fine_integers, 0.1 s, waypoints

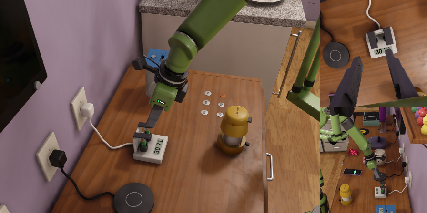R 301 -387 870, 22 -22 -95, -71 -70 0, 41. Camera 576 93 1404, -39 -63 -67, -85 53 -1
30140,-38659,86998,27554,-11534,4383,4141

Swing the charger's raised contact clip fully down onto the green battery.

29039,-37484,89550,27611,-11453,4378,7041
